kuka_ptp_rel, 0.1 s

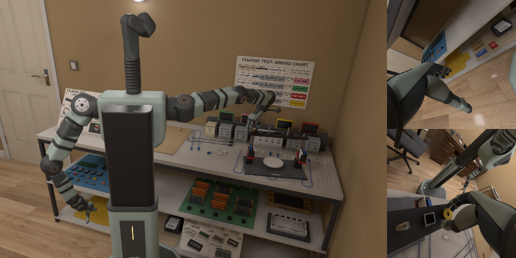R joints 116 64 -8 33 -39 -111 -135, 320 -614 1007, 1 0 -100, -47 88 -1, 31, tips 13 17 105, 20 61 105, 6 61 105, -8 34 56. L joints 154 146 -44 65 -26 -1 -131, 167 303 528, 1 -2 -100, -100 0 -1, 81, tips 13 10 103, 18 -89 104, 3 -90 105, -11 -90 102. Torso joints 783. Base. Camera -1079 -199 1620, 91 -5 -40, -4 -100 3

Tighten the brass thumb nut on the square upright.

R: GRIP(30.9)
